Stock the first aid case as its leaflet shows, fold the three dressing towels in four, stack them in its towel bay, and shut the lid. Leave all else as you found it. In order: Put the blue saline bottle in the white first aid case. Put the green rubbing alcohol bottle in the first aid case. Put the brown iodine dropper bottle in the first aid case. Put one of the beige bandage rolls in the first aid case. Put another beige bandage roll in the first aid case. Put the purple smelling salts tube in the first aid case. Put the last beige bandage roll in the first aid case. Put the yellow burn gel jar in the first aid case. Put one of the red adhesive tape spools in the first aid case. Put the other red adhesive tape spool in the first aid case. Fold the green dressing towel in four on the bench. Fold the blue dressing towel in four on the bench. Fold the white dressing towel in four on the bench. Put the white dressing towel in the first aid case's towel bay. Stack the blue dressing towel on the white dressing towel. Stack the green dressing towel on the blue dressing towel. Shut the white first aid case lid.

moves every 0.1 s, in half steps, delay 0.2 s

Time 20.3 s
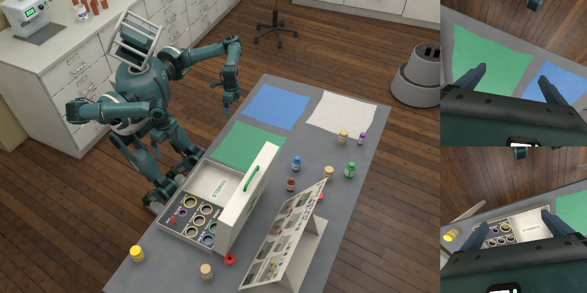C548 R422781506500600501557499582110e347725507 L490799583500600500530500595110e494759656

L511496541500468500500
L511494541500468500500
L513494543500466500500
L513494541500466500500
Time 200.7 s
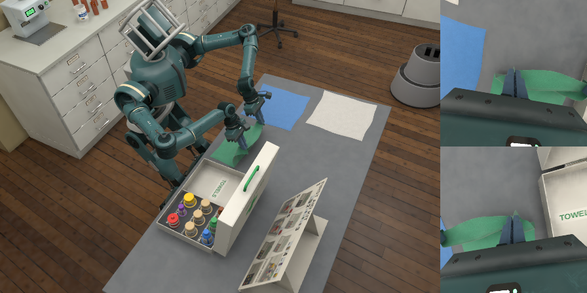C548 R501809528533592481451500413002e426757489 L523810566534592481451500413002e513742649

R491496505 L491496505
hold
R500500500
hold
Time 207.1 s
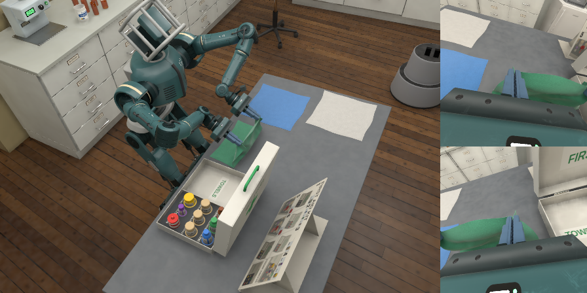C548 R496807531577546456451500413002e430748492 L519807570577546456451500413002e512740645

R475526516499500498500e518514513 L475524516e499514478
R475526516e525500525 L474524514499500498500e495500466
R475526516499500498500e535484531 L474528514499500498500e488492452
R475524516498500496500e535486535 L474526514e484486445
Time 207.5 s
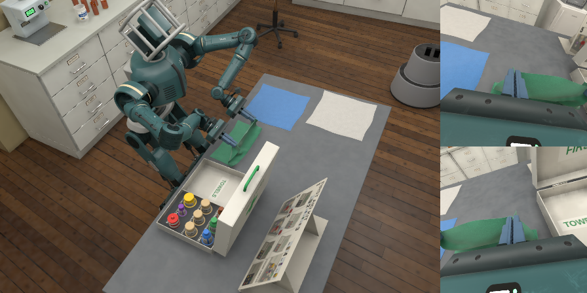C548 R490812534578544456451500413002e434751495 L514812573578544456451500413002e512743640

R474524514e534494536 L476524515499498498500e484488445
R474526514e534500536 L476524515498498496500e482500446
R476524515499500498500e530504534 L475526513e485508451
R478522514e526510531 L477524512e488508461
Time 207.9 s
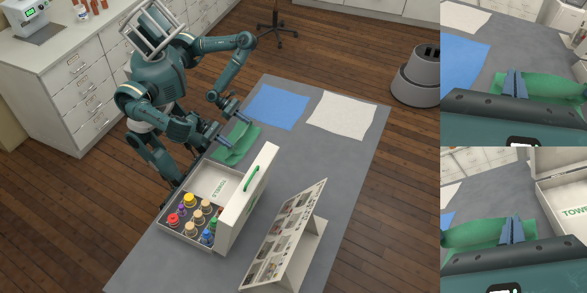C548 R485817537579542456451500413002e441749503 L508818577579542455451500413002e509741628

R481518511e521510525 L483518511502500499500e489510472
R486514508e514508517 L489514508e490510478
R493508504e506508511 L493508504499500498500
Re503504505
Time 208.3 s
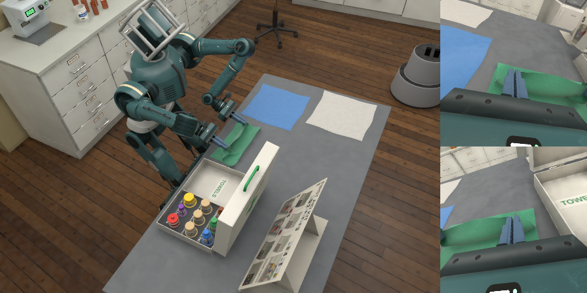C548 R480822540580541455451500413002e446750508 L504822579580541456451500413002e506743621

hold
hold
R500498500499500498514 L500500500500500500514
hold
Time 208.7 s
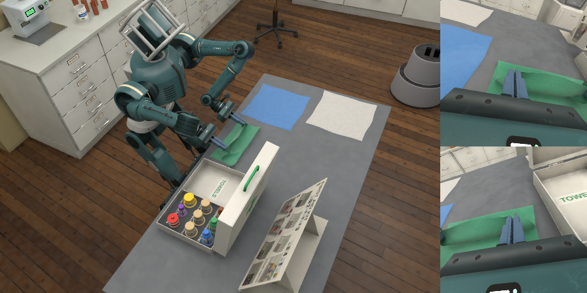C548 R480823540579541455451500413002e446751509 L503823579580540455451500413002e506744621

hold
hold
hold
hold
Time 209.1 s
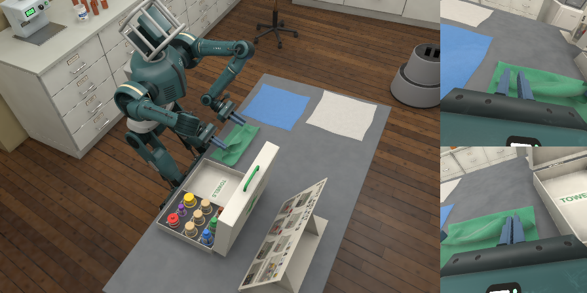C548 R480822540580540455451500413011e446751509 L503823579580540455451500413016e506744621

R500500500501500502503 L500500500501500502503
R494500501503500505500 L496498505503500505500
R487500505508500510507 L490498510506500511510
R480498509511500517500 L483498514510500518500
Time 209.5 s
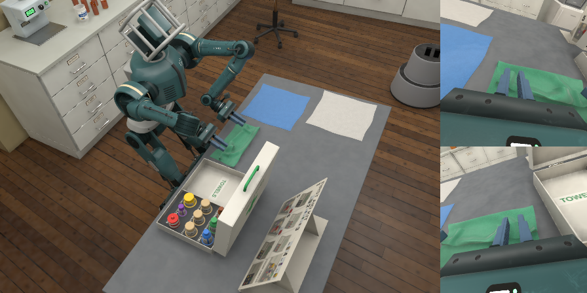C548 R479822540579541455451499413019e446751508 L503823580579542456451500413019e506743621

R475496509512500523507 L478498519512500523507e510478540
R473494508514500526500 L479494520514500526500e517478561
R473492505515500528505 L484492520517500527505e520482574
R480488502515500528500 L489488517517502527500e509470570
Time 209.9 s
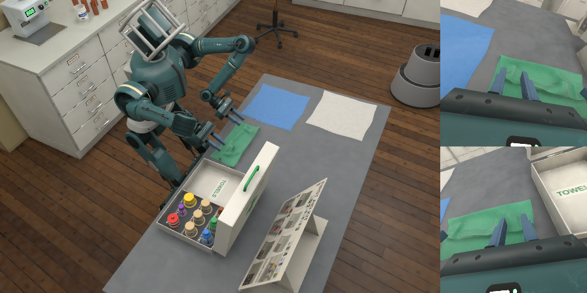C548 R475822542574553458451500413034e443747505 L500822583574553459451500413033e508739627

R486480496517500527505e449448464 L495482516515502528505
R492474490517498527500e440446465 L502476512515500528500e495460574
R497472486515498528504e434450467 L508472510517500527504e497474579
R500470484515500528500e437458473 L512470509517500527500
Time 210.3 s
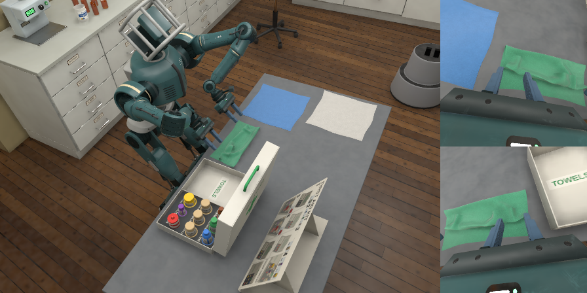C548 R470818542558575467451500413044e430735496 L497819587558575467451500413043e510731647

R501468486517500527504e442466477 L510470510515500528504
R501470486517500527500e451476481 L510470510515500528500
R500472487514500526500e463484486 L509472509514500526500
R499476489512500521500e473488492 L508478507512500521500
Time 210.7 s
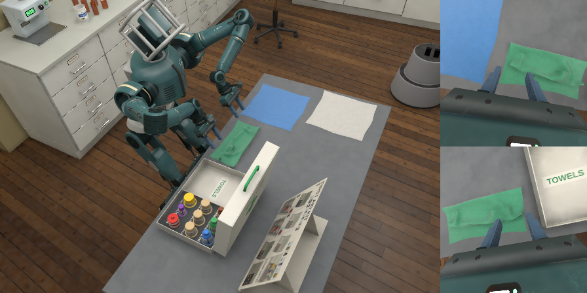C548 R470812538540589477451500413052e417727491 L499812589541589477451500413051e507724660

R500482491508500514500e481492494 L506484506510500515500
R500492496505498509500e492496498 L502490504507500508500
hold
hold
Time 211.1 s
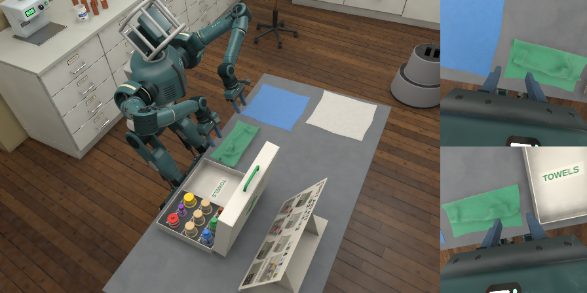C548 R470807536528595484451500413052e413725489 L501807590527595485451500413051e505722664

hold
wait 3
L498502501
hold
hold
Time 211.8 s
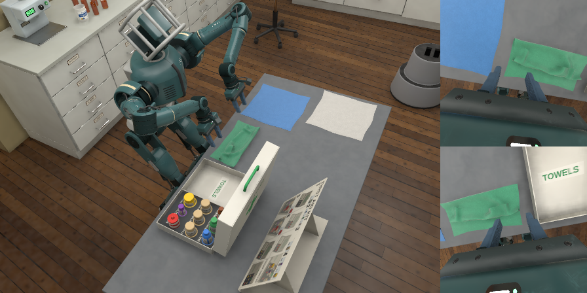C548 R470807536527595485451500413052e413725489 L501807590527595485451500413051e505722663

hold
R504500498500494500500 L503500496501508502500
R508502498501486502500 L508502493501516502500
R513504495499476503500 L510504490503522501500
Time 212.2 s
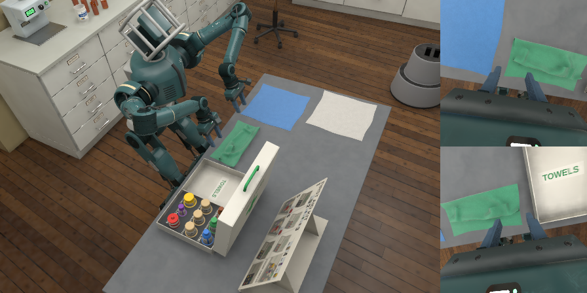C548 R470807536527595485452500412052e413725489 L501807590527595485450500413051e505722663

R516504496499470503500 L511506487503528501500
R516506496499468503500 L511504487504534503500
R518506495499466503500 L511504487504534503500
R517504493500466504500 L513504486503534501500
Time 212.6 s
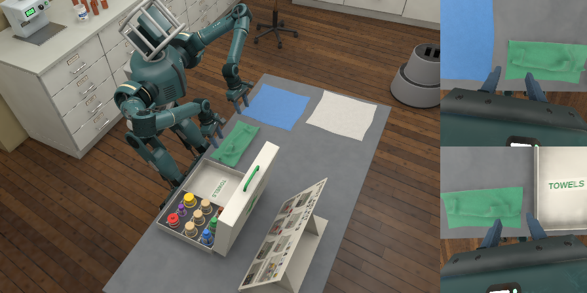C548 R473808535527596490470499405052e412727488 L503808588523596482435501424051e506724664

R517504493500466504497 L513506486503534501497
R518506495499466503500 L511504487504534503500
R518506495499466503500 L511504487504534503500
R515506494499466503500e504506500 L512504489504534503500e502506495
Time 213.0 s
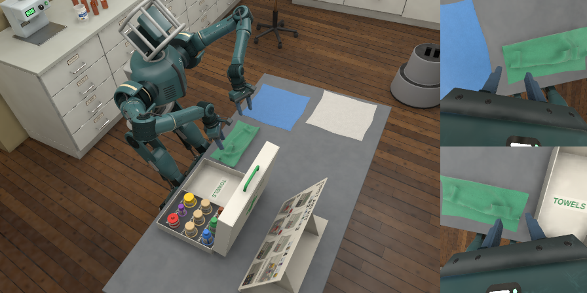C548 R478809534526597498499498400049e412731486 L506810585515597479415502447048e508728665

R515506494499466503500 L512506489505534502500
R516504496500466504500 L511506487504534500500
R514506497500466504497 L511506487503534501497
R513508495499466503500 L510506490504534503500
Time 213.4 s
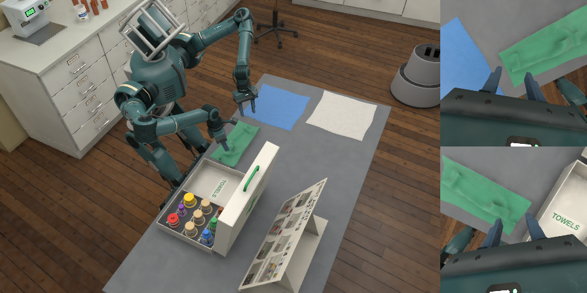C548 R481810533523597503522498402049e412732486 L508811582509597480405502468048e509729664

R513508495499466503500 L510508490504534503500
R511508496498466505500 L510508490503534501500
R514510497499466503500 L509510491503534501500
R516512496499466503500 L509512488504534503500
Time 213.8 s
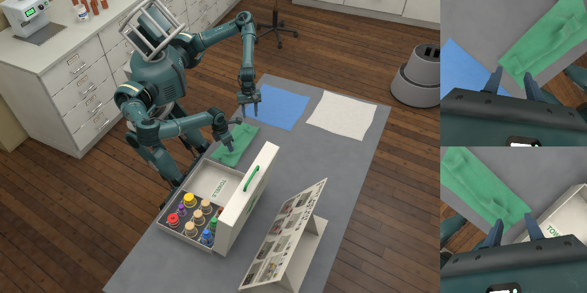C548 R484812532517598509550499413046e415736486 L511812580501598481400501497045e511734661

R517516493499466503497 L512516484504534503497
R523528492498466501500 L518528479502534499500
R530540493500466500500 L521540472500534500500
R530546493500468500500 L521548472500532500500
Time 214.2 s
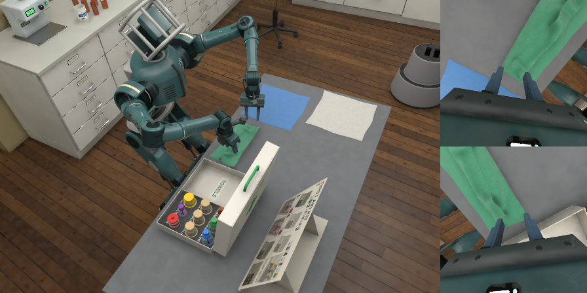C548 R488816531512599512571500430043e419741487 L514817576496599483403500524042e512739656

R525548496500470500500 L516548475500532500500
R519538497499476498500e518520508 L511538483499526498500
R514526497499482498497e516510509 L508528486499518498497
R506514499500490500500e506508503 L505516493
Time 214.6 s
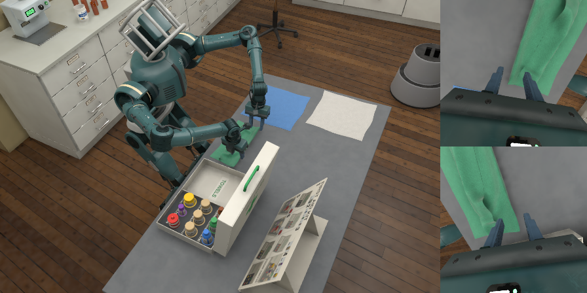C548 R494826530509599515585500447043e425748489 L518826571492599485411500546042e514746649

hold
L500500500500500500500
hold
hold
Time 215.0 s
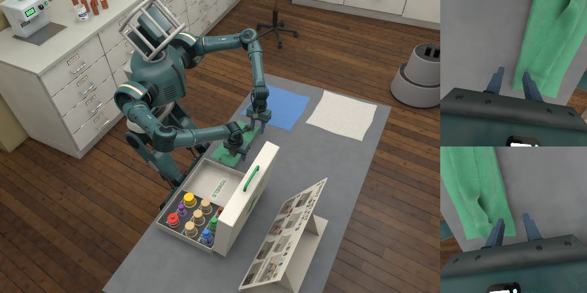C548 R495828530508599515587500451040e426749489 L518829570492599485413500549039e514748648

hold
R500504500 L501504502
R500508500 L501510502
R500516500 L500516500
R500520500 L499518498e500502491
R500520500 L500520500
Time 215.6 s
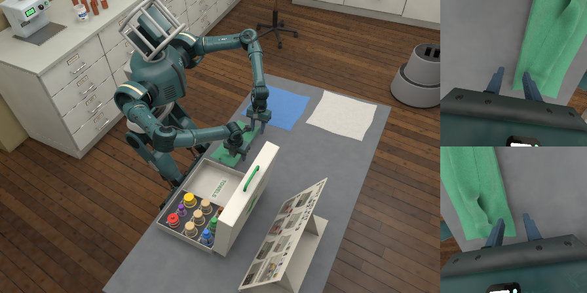C548 R495829530508599515587500451040e427750489 L518830570492599485413500549039e514749648

R500518500 L502518499
R500516500 L500518500
R500512500 L500512500
R498506501 L500506500
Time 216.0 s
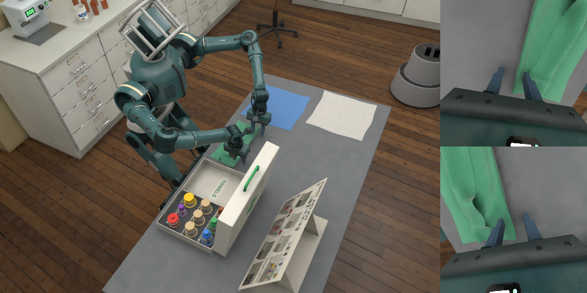C548 R495833530508599515587500451040e427752490 L518834570491599485413500549039e514750646

hold
hold
hold
R496504502500500500493 L496504502500500500493
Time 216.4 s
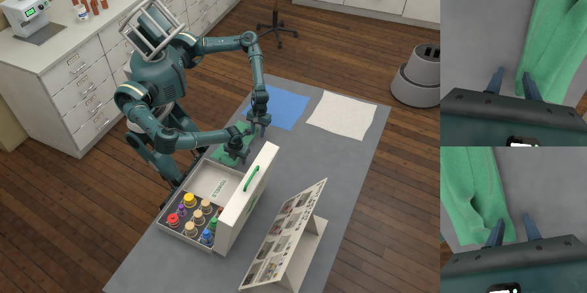C548 R495834530508598515587500451039e427752490 L518835570491599485413500549039e514751646

R495504503500500500485 L493506504500500500485
R493504504 L492506507
R495504503500500500490 L494506506500500500492
R493504504 L493506504500500500500
R494504501499500498494 L495506503499500498494
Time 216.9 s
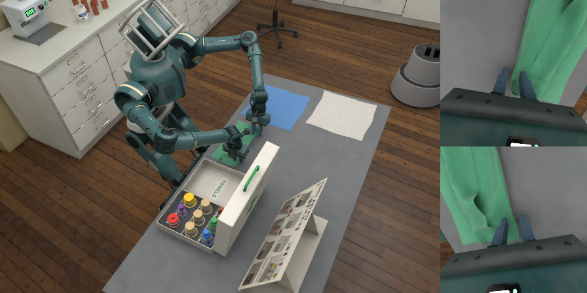C548 R493834531508598515587500451024e427752489 L517835571491599485413500549024e514750647

R494504501 L494506506500500500500
R495504503500500500496 L496506505500500500496
R493504504 L494506506
R495504503500500500495 L494506506500500500495
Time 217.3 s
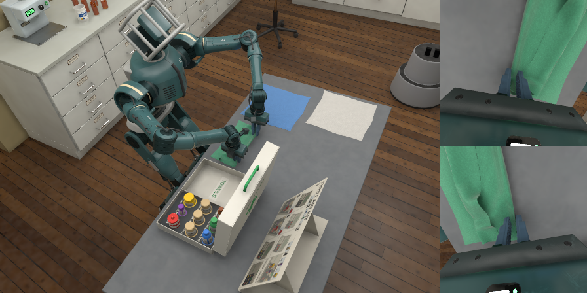C548 R492834531509598515587499451012e426752489 L516835571492598485413500549012e514750648

R495504503 L494506506
L496506505
R497504499
hold
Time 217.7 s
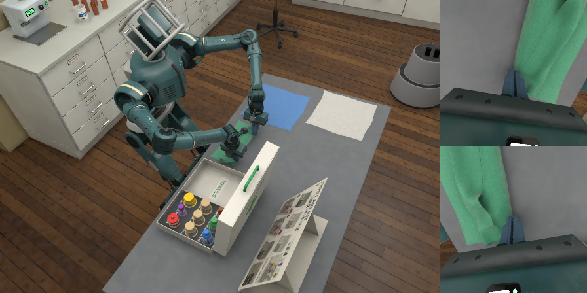C548 R491834532509598515587499451002e425751489 L515835572492598484413501549002e514750649

hold
L497504504
R494494501 L494496506
R489484504 L490484508
R484468509 L485468510
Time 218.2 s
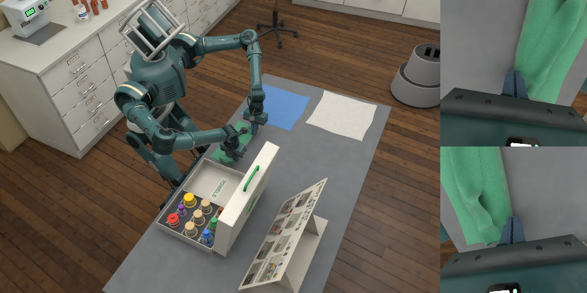C548 R491834532509598515587500451002e425751488 L514835572491598484413500549002e514749649

R481456511 L483458514
R479450512 L481452515
R476450511e482466496 L478452514
R476448511 L476448515
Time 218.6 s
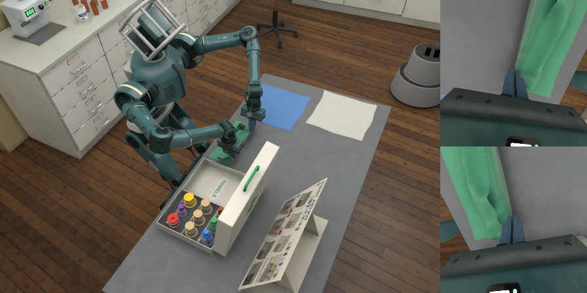C548 R487828534509598515587499451002e423748487 L511829574491598484413500549002e514746652

R474446512 L476446515e492464518
R475444513 L476444515
R475442513 L477442517
R475442513 L477442517
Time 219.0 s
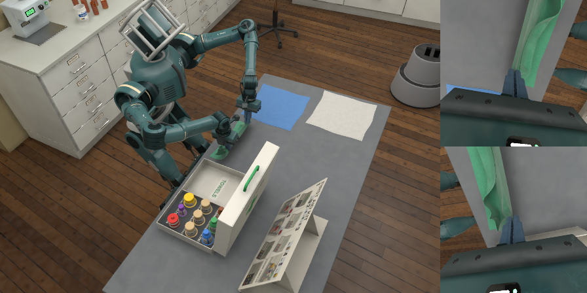C548 R482817537509598515587499451002e418741486 L506817577491598484413500549002e512739657

R474440512 L476442515
R474444512 L476446515
R477448512 L478450514
R482458510 L482458512502500499500
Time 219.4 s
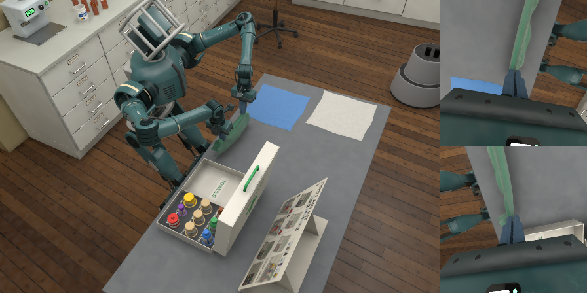C548 R476802540509598515587499451002e412733485 L500803580491598484413500549002e510731663

R487468505 L487468509
R492484502
L501496502
hold
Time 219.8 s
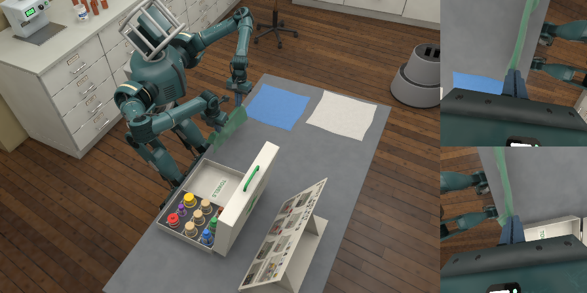C548 R472794542509598515587499451002e410730485 L496794582492598484413501549002e508728665

hold
hold
hold
hold
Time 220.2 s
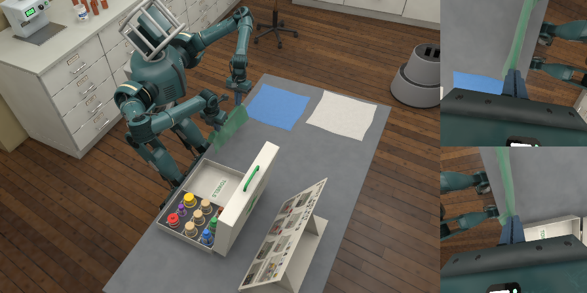C548 R472793542509598515587500451002e410730485 L496794582491598484413500549002e508728665

hold
hold
hold
hold
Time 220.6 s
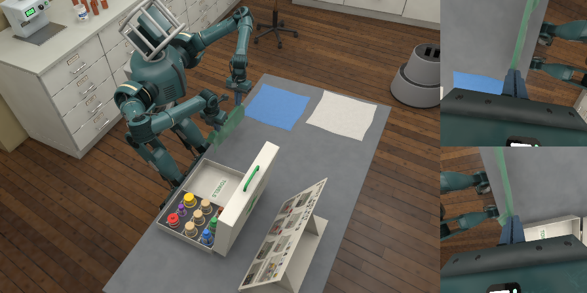C548 R472793542509598515587500451002e410730485 L496794582491598484413500549002e508728665

hold
hold
hold
hold
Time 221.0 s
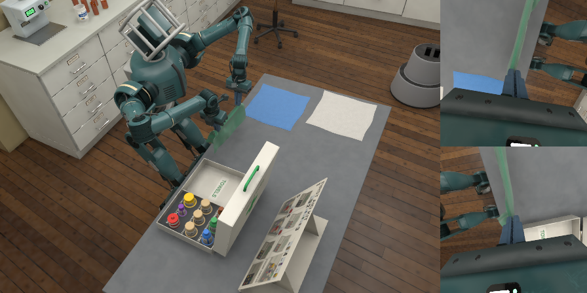C548 R472793542509598515587500451002e410730485 L496794582491598484413500549002e508728665

hold
hold
hold
hold
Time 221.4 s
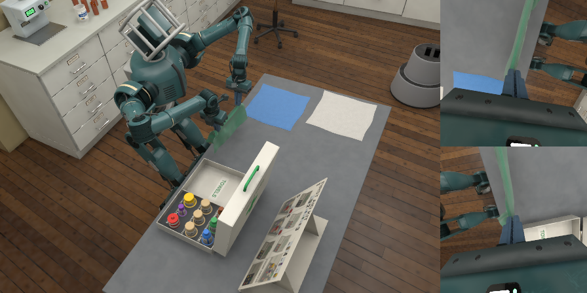C548 R472793542509598515587500451002e410730485 L496794582491598484413500549002e508728665

hold
hold
hold
hold
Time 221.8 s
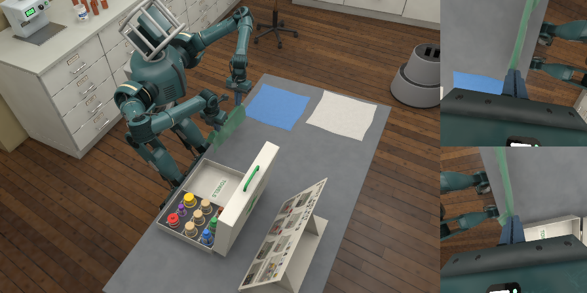C548 R472793542509598515587500451002e410730485 L496794582491598484413500549002e508728665

hold
hold
hold
hold
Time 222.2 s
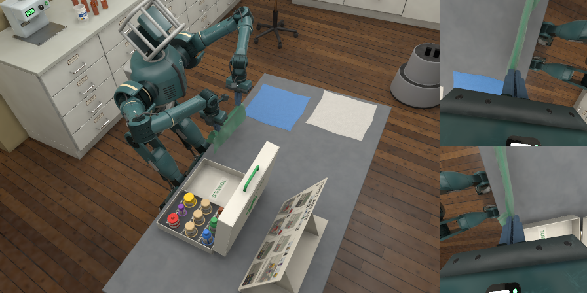C548 R472793542509598515587500451002e410730485 L496794582491598484413500549002e508728665

hold
hold
R503512496 L504512500
R506524494e505504502 L508524498e502504492
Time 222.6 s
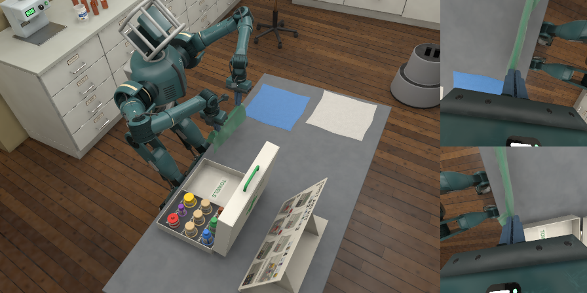C548 R472793542509598515587500451002e410730485 L496794582491598484413500549002e508728665

R511538492e510510501 L512538493e505508488
R516544491e516518500 L516544491
R518550488501500502500e518522499 L520550491503500501500
R524550485 L526550488
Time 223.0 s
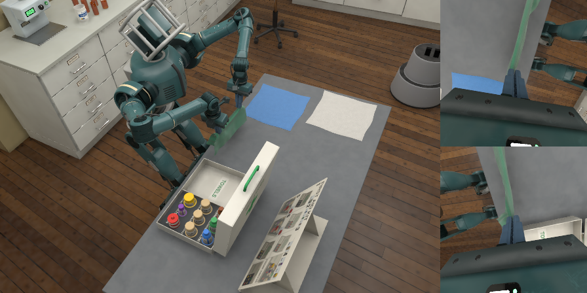C548 R474799541509598515587500451002e412733486 L498800581491598484413500549002e509731663

R525550484503500505500 L526550486503500505500
R527548483506500511500 L528548485506500511500
R529546482507500512500 L530544484507500512500
R529544482504500511500 L530544484506500511500
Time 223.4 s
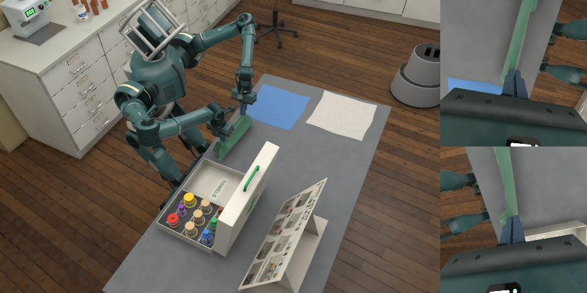C548 R479810539505598517587504451002e417739486 L503810579488598486413496549002e512737658

R529544482506500511500 L533542484508500510500
R532542480506500511500 L534542484508500510500
R531542478506500511500 L533540482506500511500
R531540478506500511500 L533538482506500511500
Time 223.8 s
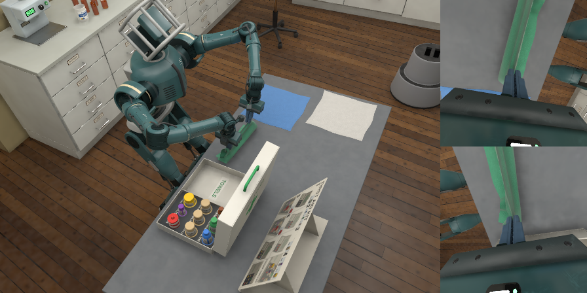C548 R485819535497597522586514452002e424746488 L510819575480597491414486549002e514744650

R532536480506500511500 L533534482508500510500
R534532479504500511500 L535532481508500510500
R531530478504500511500 L536530483505500509500
R530528479505500509500 L534528484505500509500
